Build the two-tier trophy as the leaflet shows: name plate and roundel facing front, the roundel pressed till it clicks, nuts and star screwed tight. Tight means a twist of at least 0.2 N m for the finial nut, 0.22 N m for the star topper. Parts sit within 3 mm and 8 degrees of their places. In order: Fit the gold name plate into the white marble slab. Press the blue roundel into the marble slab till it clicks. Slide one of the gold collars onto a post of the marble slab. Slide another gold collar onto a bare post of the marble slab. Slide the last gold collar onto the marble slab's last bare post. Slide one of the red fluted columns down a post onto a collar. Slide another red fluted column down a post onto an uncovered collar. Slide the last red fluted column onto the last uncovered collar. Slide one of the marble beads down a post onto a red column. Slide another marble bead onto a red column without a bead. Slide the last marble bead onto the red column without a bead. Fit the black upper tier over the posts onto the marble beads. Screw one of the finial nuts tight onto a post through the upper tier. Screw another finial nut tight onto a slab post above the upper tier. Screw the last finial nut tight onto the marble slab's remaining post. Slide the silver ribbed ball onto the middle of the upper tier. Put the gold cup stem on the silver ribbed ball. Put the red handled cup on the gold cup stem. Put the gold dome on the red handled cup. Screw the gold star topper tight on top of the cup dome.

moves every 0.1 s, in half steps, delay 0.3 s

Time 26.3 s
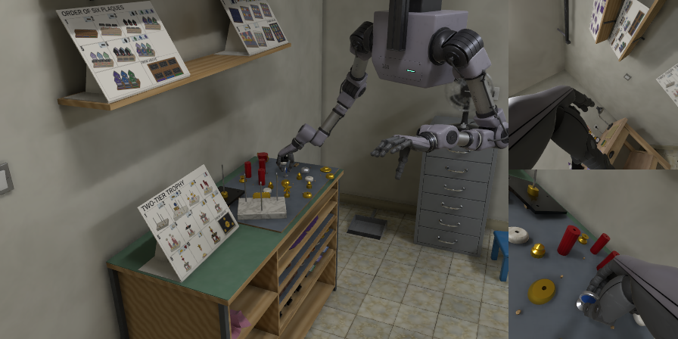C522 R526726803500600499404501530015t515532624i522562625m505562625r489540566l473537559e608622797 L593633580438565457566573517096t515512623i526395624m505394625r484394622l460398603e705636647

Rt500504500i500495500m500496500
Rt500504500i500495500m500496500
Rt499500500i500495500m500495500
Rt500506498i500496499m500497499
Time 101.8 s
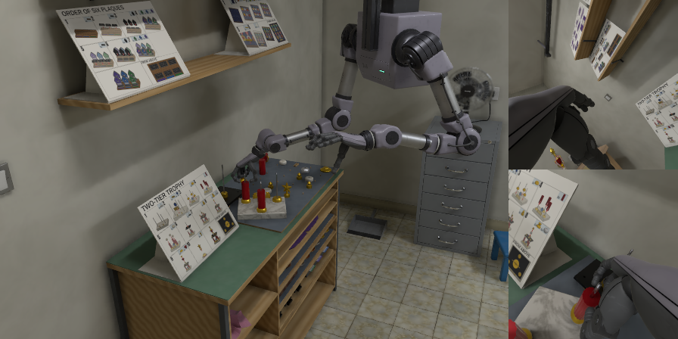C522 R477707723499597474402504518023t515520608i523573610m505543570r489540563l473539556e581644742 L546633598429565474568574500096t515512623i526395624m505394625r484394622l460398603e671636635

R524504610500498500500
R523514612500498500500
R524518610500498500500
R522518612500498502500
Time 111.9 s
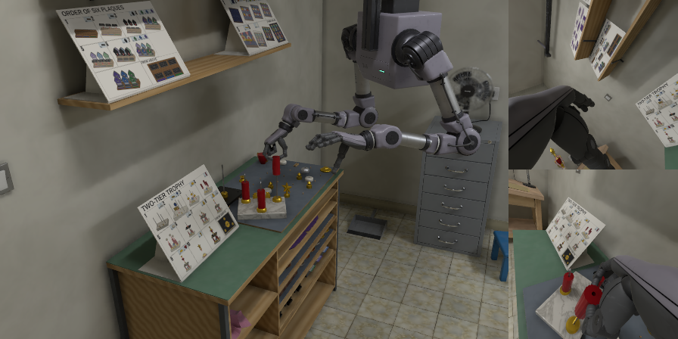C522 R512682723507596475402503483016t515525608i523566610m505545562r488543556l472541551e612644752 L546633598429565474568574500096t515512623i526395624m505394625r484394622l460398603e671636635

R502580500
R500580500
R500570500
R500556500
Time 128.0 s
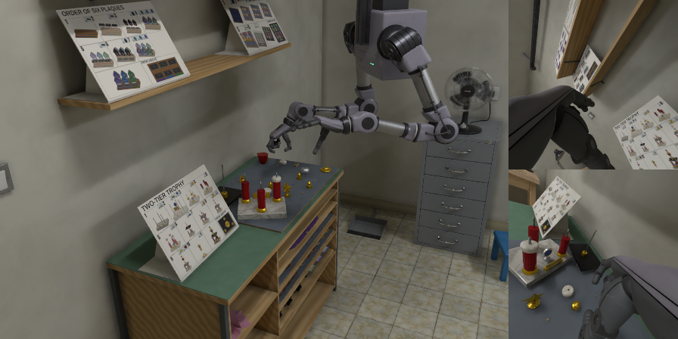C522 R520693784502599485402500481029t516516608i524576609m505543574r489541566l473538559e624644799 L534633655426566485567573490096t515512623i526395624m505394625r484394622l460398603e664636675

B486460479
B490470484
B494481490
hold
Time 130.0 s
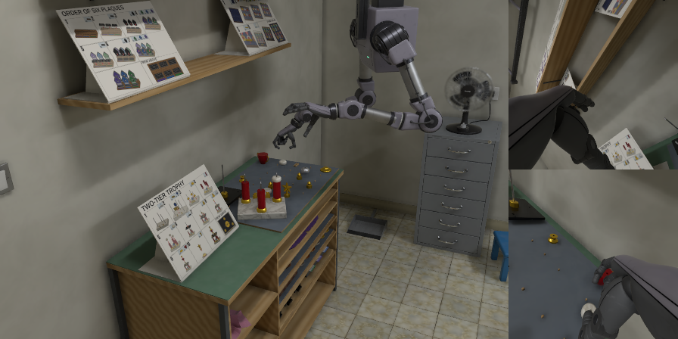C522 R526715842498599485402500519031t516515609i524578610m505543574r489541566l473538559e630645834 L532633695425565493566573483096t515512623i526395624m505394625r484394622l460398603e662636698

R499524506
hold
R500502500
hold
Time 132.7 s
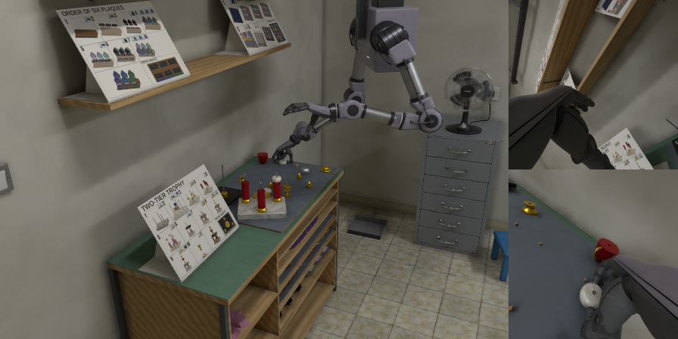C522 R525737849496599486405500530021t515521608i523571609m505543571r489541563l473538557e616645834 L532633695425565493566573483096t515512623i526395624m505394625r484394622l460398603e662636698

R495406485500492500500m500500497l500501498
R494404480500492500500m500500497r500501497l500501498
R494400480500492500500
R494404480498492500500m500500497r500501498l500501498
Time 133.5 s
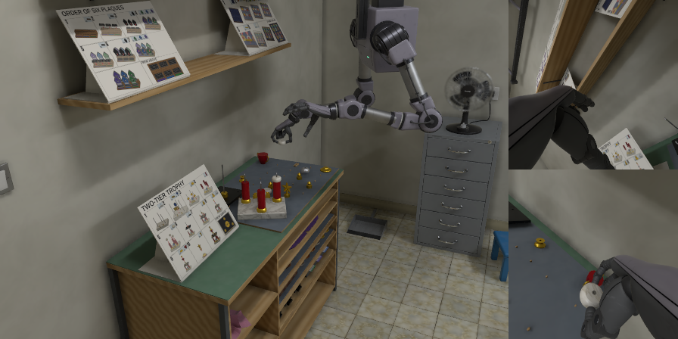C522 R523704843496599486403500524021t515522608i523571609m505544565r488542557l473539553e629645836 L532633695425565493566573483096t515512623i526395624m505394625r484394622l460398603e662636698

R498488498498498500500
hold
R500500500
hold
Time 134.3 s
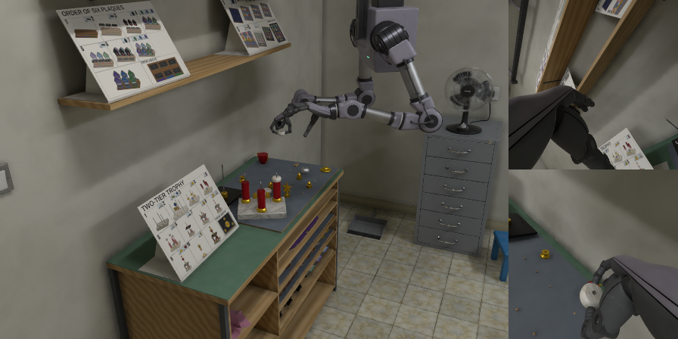C522 R523692841497599485402500520021t515522608i523571609m505544563r488543556l472539551e629645836 L532633695425565493566573483096t515512623i526395624m505394625r484394622l460398603e662636698

B522543556
B525551566
B528558574
R501500496500500500500 B529560578
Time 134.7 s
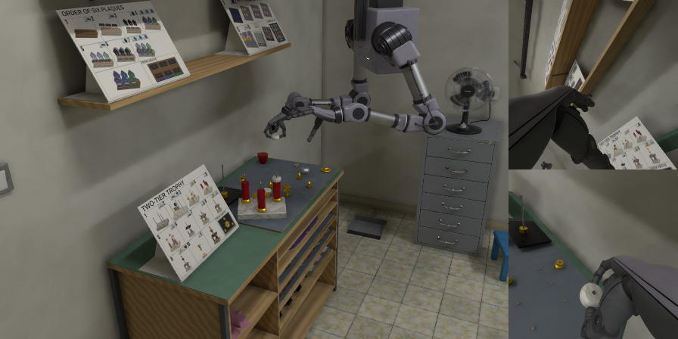C522 R512692821499599485401500511021t515522608i523571609m505544563r488543556l472539551e621645827 L535633676426565486567574489096t515512623i526395624m505394625r484394622l460398603e664636693

R500500498 B528558576
B527557574
B524551565
B521544557
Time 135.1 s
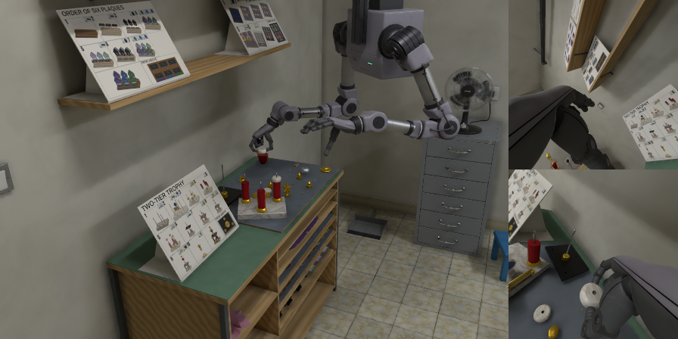C522 R493692763502599486401500487021t515522608i523571609m505544563r488543556l472539551e596645792 L550633627431565469568574505096t515512623i526395624m505394625r484394622l460398603e672636673

B516532543
B511521530
B505510514
hold
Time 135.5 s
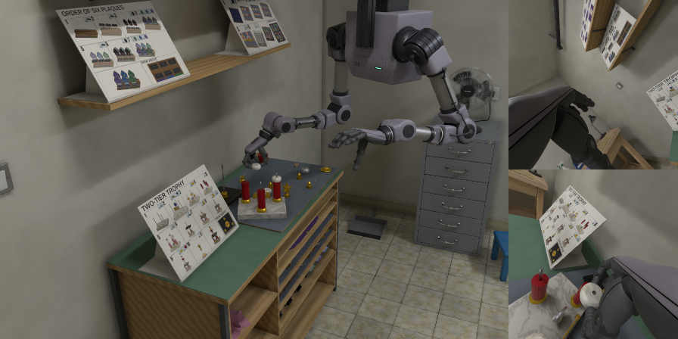C522 R489692723505599486404501472021t515522608i523571609m505544563r488543556l472539551e587645771 L566633598437565459566574515096t515512623i526395624m505394625r484394622l460398603e679636663

hold
hold
hold
hold
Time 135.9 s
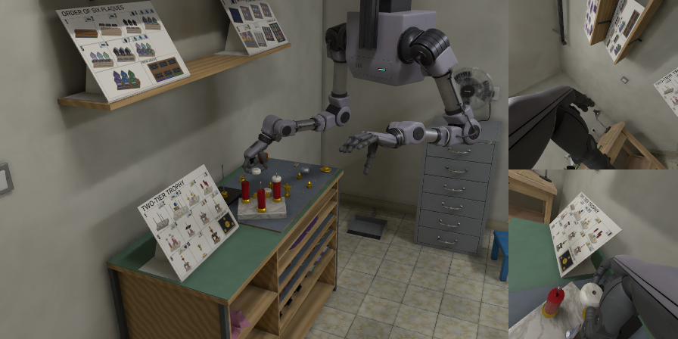C522 R490692714505599486405501468021t515522608i523571609m505544563r488543556l472539551e584645762 L570633592438565456565573518096t515512623i526395624m505394625r484394622l460398603e682636660

hold
R506500483500494500500
R510498463500486500500
R517498442500478500500
R519498435500474500500
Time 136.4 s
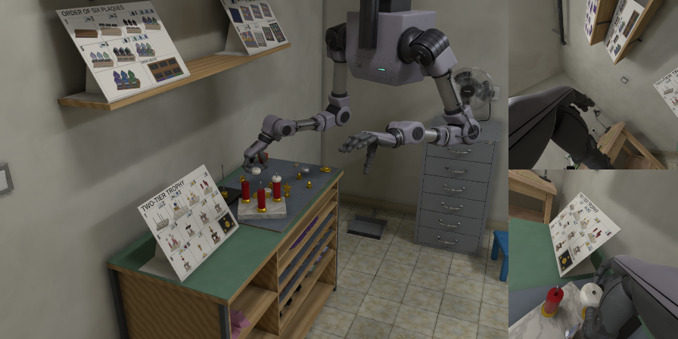C522 R489692714505599486405500468021t515522608i523571609m505544563r488543556l472539551e584645762 L570633592438565456565574518096t515512623i526395624m505394625r484394622l460398603e682636660

R516506446500478500500
R510512467500486500500
R503510488
hold
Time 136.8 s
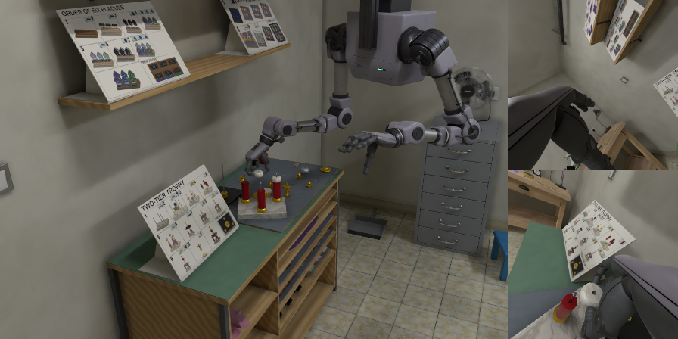C522 R493692704507599487410500456021t515522608i523571609m505544563r488543556l472539551e585645754 L570633592438565456565574518096t515512623i526395624m505394625r484394622l460398603e682636660

R500500500
hold
hold
R500500500t503509497i499490496l500501499
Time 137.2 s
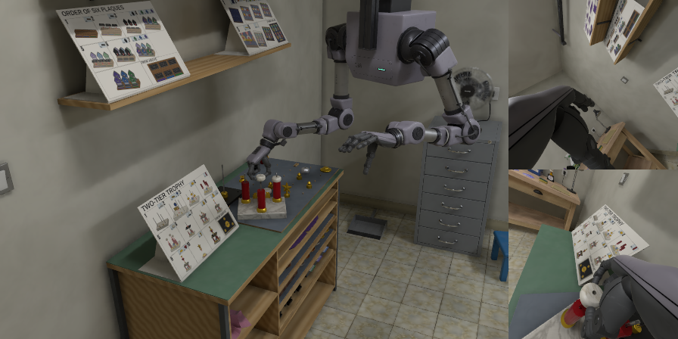C522 R494694700507599488413500451021t515522608i523571609m505544563r488543556l472539551e585645751 L570633592438565456565574518096t515512623i526395624m505394625r484394622l460398603e682636660

R500500502
hold
R500500502
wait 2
R500510500
R500518500
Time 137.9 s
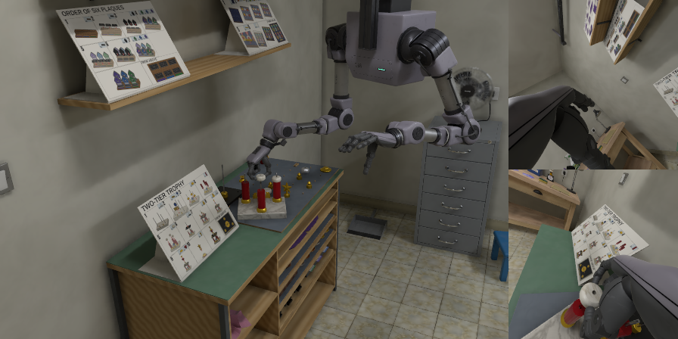C522 R494694700507599488413500451022t516521608i523571609m505544563r488543556l472540551e585645751 L570633592438565456565573518096t515512623i526395624m505394625r484394622l460398603e682636660

R500520500
R500516500
R500510500
hold
hold
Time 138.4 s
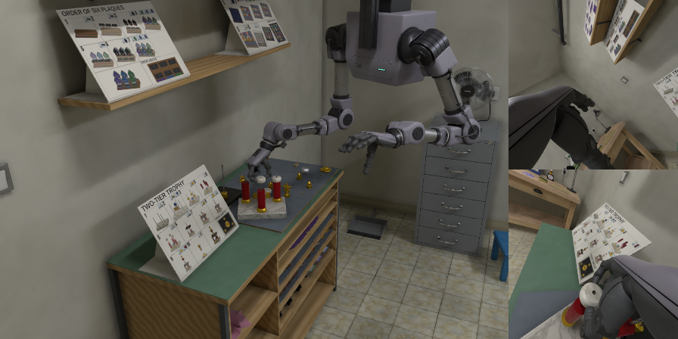C522 R494697700508599488413500451022t516521608i523571609m505544563r488543556l472540551e585645751 L570633592438565456565573518096t515512623i526395624m505394625r484394622l460398603e682636660

hold
R500512500
R500524500
R500532500
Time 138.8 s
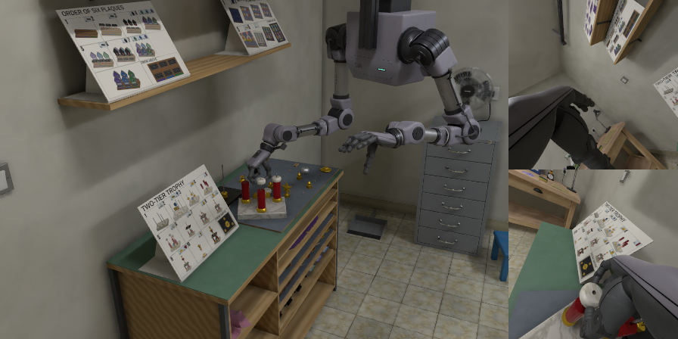C522 R494698700507599488413500451022t516521608i523571609m505544563r488543556l472540551e585645751 L570633592438565456565574518096t515512623i526395624m505394625r484394622l460398603e682636660

R498532500
R500526500
R500516500500500502500
R500508500
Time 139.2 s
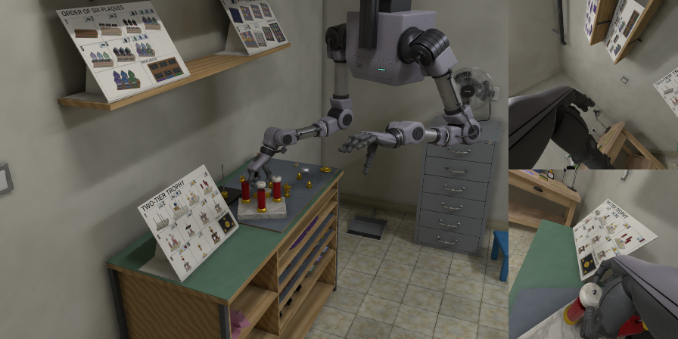C522 R494703700508599488413501451022t516521608i523571609m505544563r488543556l472540551e585645751 L570633592438565456565573518096t515512623i526395624m505394625r484394622l460398603e682636660

R500504500
hold
hold
Rt501505499i500495498
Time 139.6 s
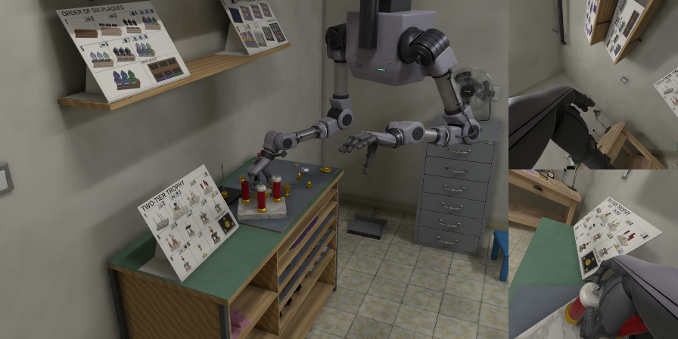C522 R494706700507599488413500451022t516521608i523571609m505544563r488543556l472540551e584645751 L570633592438565456565574518096t515512623i526395624m505394625r484394622l460398603e682636660

Rt500500501i500499500
Rt500499500i500501500
hold
Rt500499500i500501500
Rt500499500i500501500
Rt500496500i500503500
Ri500503500
Rm500500501
Rm500499505r500498504l500499504
R500490500m500500506r500497506l501497505
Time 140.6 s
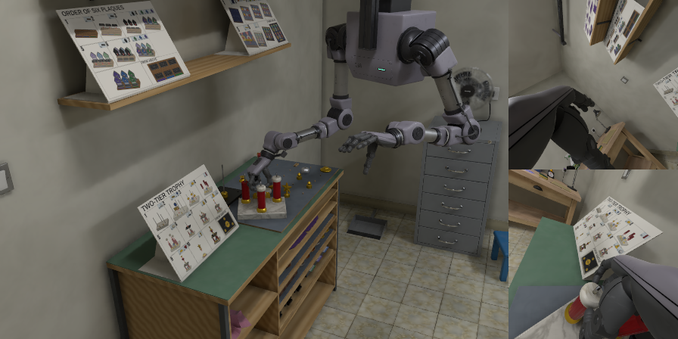C522 R494707700507599488413500451029t516517608i524575609m505544563r488543556l472540551e584645751 L570633592438565456565573518096t515512623i526395624m505394625r484394622l460398603e682636660

R500472500t500501500m500500506r500498507l501498506
R500452508t500499501i500502501m500500506r500500506l500499505
R503434523m500499505r500500504
R507442551500502500500l500500502
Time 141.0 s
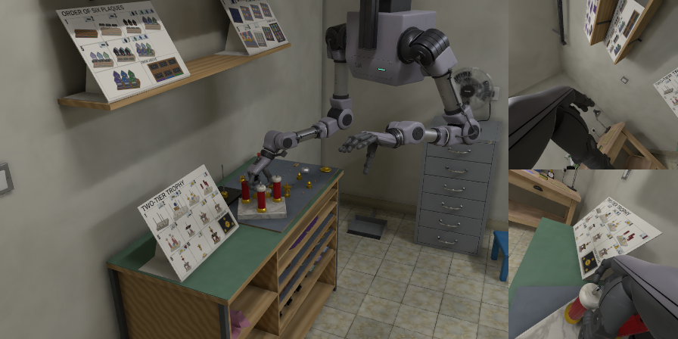C522 R494704700507599488413500451030t516516608i524576609m505544568r489540562l473538555e585645751 L570633592438565456565574518096t515512623i526395624m505394625r484394622l460398603e682636660

R510468580500504498500m500500502l500500501
R513502597500506498500
R512528599500506500500
R512546591498506500500
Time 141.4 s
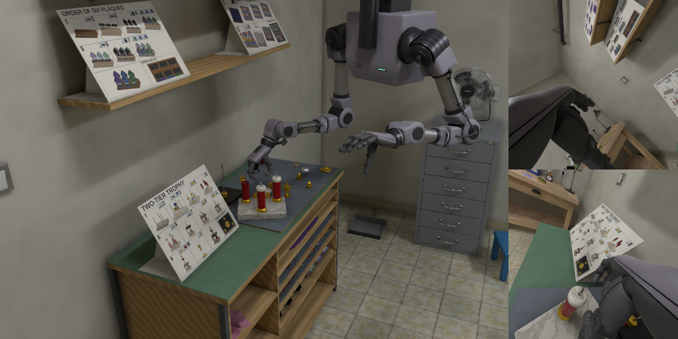C522 R495694710507599488412500452031t516515609i524578610m505543573r489540566l473538559e586645762 L570633592438565456565574518096t515512623i526395624m505394625r484394622l460398603e682636660

R510558589500506500500
R509564584500506500500
R510566582500506500500
R512566583500506500500
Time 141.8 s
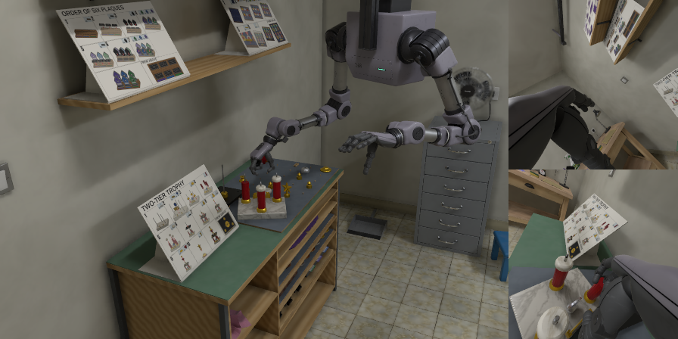C522 R497702729506599487410500456031t516515609i524578610m505544574r489540566l473538559e587639782 L570633592438565456566573518096t515512623i526395624m505394625r484394622l460398603e682636660

R511566585500506500500
R511562578500506500500
R509560576
R507550557502504500500
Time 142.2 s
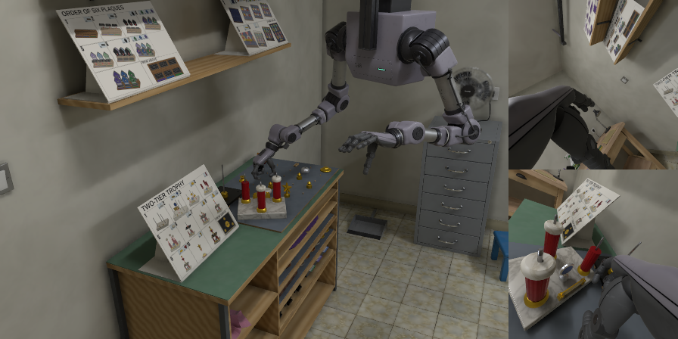C522 R499714744506599487409500459031t516515609i524578610m505544574r489540566l473538559e587636790 L570633592438565456566573518096t515512623i526395624m505394625r484394622l460398603e682636660

R505542532
R502528509
R500512500
R500502500500500500500
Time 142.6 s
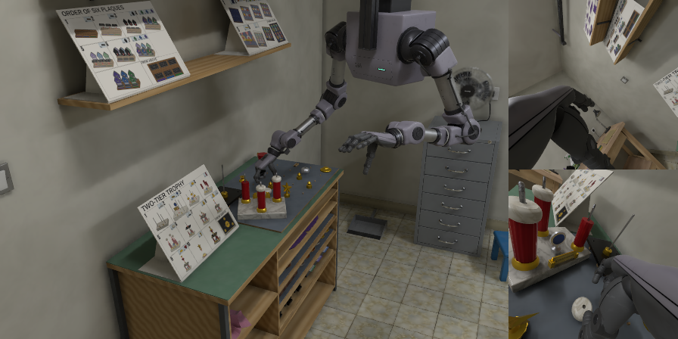C522 R500725758506599487408500462031t516515609i524578610m505544574r489540566l473538559e585633794 L570633592438565456565573518096t515512623i526395624m505394625r484394622l460398603e682636660

hold
R500500500
hold
R500508500
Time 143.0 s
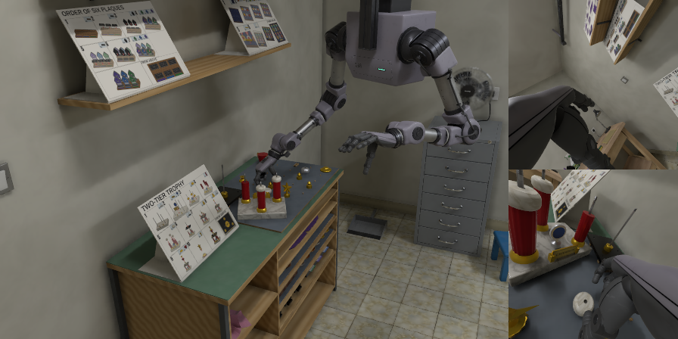C522 R501728759506599486407500462031t516515609i524578610m505544574r489540566l473538559e584634793 L570633592438565456565574518096t515512623i526395624m505394625r484394622l460398603e682636660

R500520500
R500532500
R500538500
R500534500
R500526500
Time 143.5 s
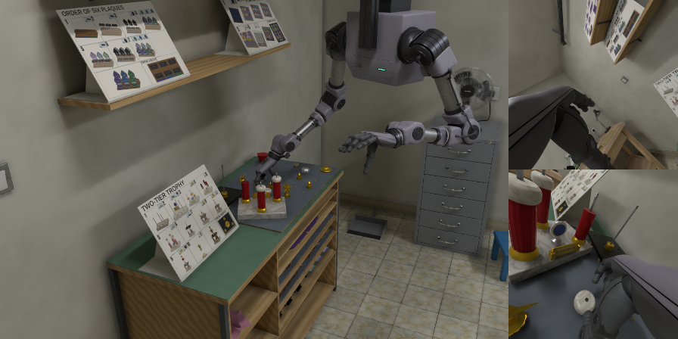C522 R501732759506599487408500462031t516515609i524578610m505544574r489540566l473538559e583636790 L570633592438565456565573518096t515512623i526395624m505394625r484394622l460398603e682636660

R500516500
hold
hold
hold
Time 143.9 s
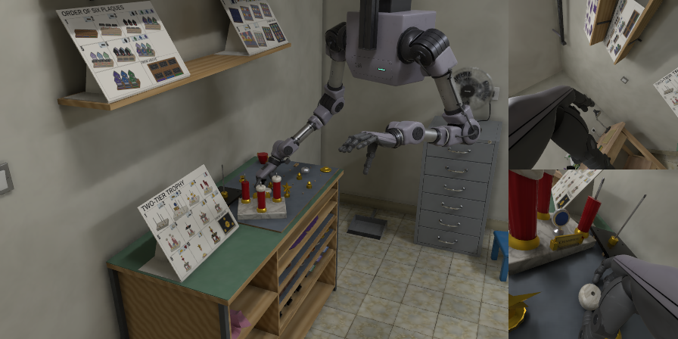C522 R501737759506599486408500462031t516515609i524578610m505544574r489540566l473538559e581637787 L570633592438565456565574518096t515512623i526395624m505394625r484394622l460398603e682636660

Rt500504499i500496499
Rt500505499i500495499
hold
Rt500505500i500495500
Rt500504500i500495500
Rt500499500i500499500
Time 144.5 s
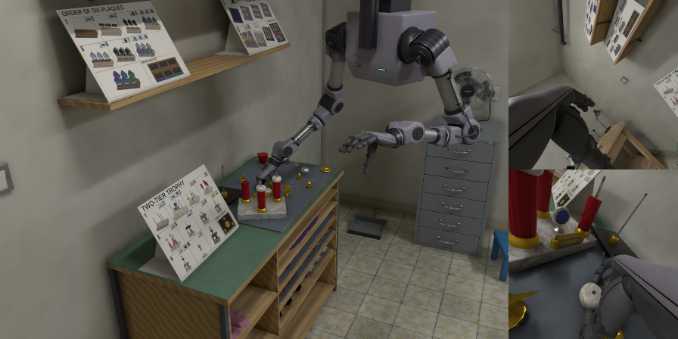C522 R501737759506599487408500462027t516518608i523575610m505544574r489540566l473538559e581637787 L570633592438565456565573518096t515512623i526395624m505394625r484394622l460398603e682636660

Rt500503499i500497498m500500499r500500499l500500499
Rt501508498i500493497m500500497r500500497l500500497
Rt501510498i499491497
Rm500500497r500500497
R500494500t501510498i499490497m500500497r500500497l500500498
R500482500m500500497l500500498
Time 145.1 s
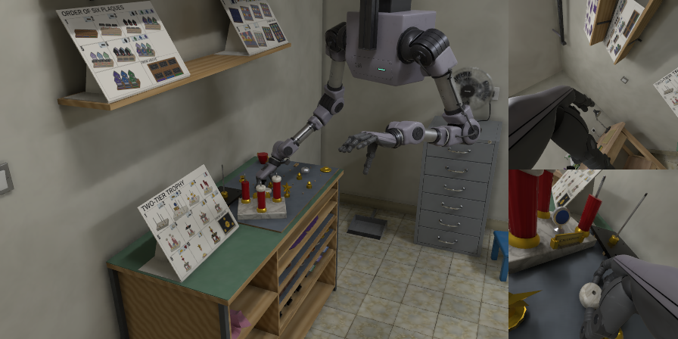C522 R501737759506599487408500462023t515520608i523572609m505544573r489540565l473538558e581637787 L570633592438565456565573518096t515512623i526395624m505394625r484394622l460398603e682636660

R500468502m500500497r500500497l500500498
R500456502m500500497r500501497l500501498
R500456500
R500468500t502510497m500500497r500501498l500501498
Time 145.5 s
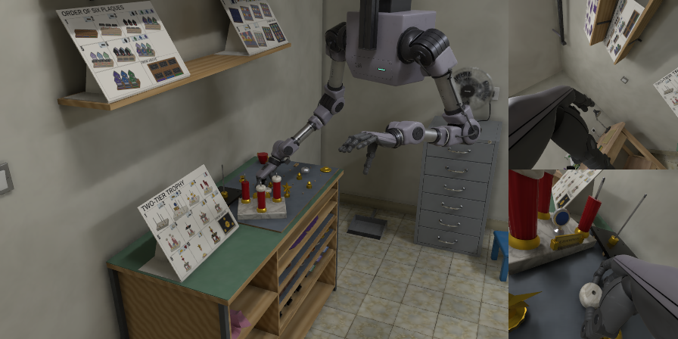C522 R501736759506599487407500462021t515521608i523571609m505544569r489540561l473538555e581637788 L570633592438565456565574518096t515512623i526395624m505394625r484394622l460398603e682636660

R500480498
R500490500
Rm500501498r500501499l500501499
hold
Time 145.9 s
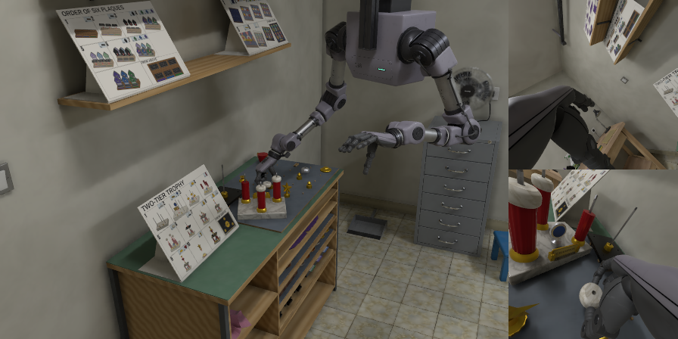C522 R501727759506599487407500462021t515522608i523571609m505544565r488541558l473539553e585634793 L570633592438565456565574518096t515512623i526395624m505394625r484394622l460398603e682636660

hold
R494486490
R484470480
R473450465500502500500
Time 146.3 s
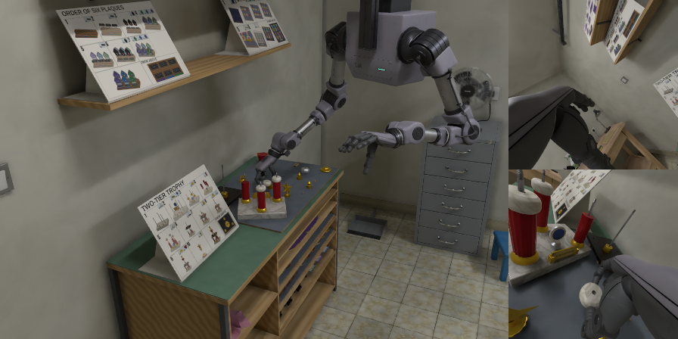C522 R501727759506599487407500462021t515522608i523571609m505545563r488542556l472540551e585634794 L570633592438565456565573518096t515512623i526395624m505394625r484394622l460398603e682636660

R467436456
R463426446500502500500
R462422444500502502500
R460420444500504502500
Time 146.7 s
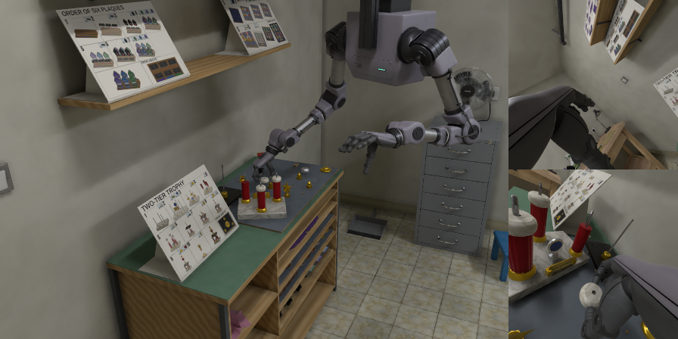C522 R496718752506599487407501463021t515522608i523571609m505545563r488542556l472540551e584634794 L570633592438565456565574518096t515512623i526395624m505394625r484394622l460398603e682636660

R462422444
R457424439500502500500
R455436436500502500500
R452458432
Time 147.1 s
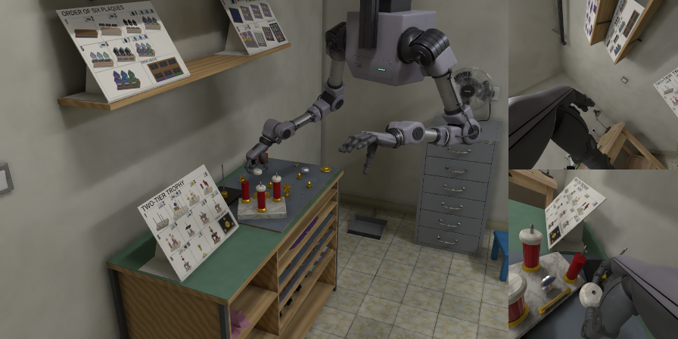C522 R489703742505599487406500465021t515522608i523571609m505545563r488542556l472540551e582635792 L570633592438565456565573518096t515512623i526395624m505394625r484394622l460398603e682636660

R454482434500502500500
R466502451
R482512473
R494512490
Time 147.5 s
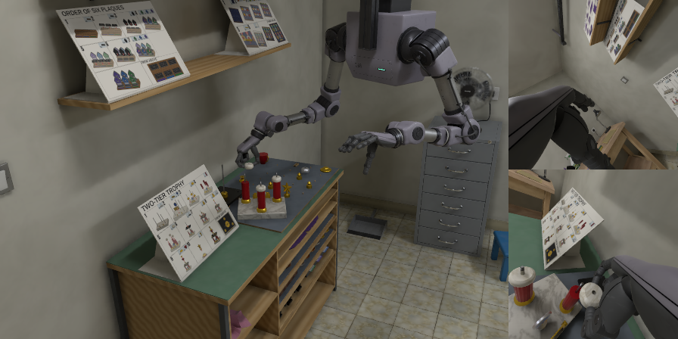C522 R480692729504599486406500466021t515522608i523571609m505545563r488542556l472540551e575639782 L570633592438565456565574518096t515512623i526395624m505394625r484394622l460398603e682636660

hold
hold
hold
R500508500
